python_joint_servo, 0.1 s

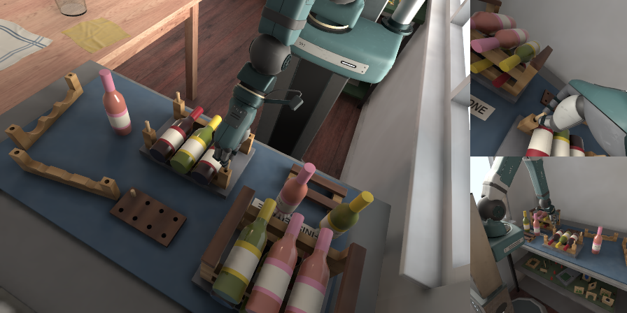R joints 5 30 132 -20 0, 521 -29 945, 2 0 -100, 99 -10 2, 0, tips 15 37 125, 16 58 126, 7 45 66. Torso joints 718. Base. Camera 839 97 1427, -56 -19 -81, -49 86 13
arm.servo_j([0.096, 0.522, 2.312, -0.356, 0.008])
arm.gripper.move(0.000)
arm.move_thumb(0.015, 0.037, 0.125)
arm.move_index(0.016, 0.058, 0.126)
arm.move_middle(0.007, 0.045, 0.066)
torso.move(0.718)
base.move(0.000, 0.000, 0.000)

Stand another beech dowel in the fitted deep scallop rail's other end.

arm.servo_j([0.100, 0.533, 2.286, -0.309, 0.027])
arm.move_thumb(0.016, 0.042, 0.123)
arm.move_index(0.017, 0.052, 0.124)
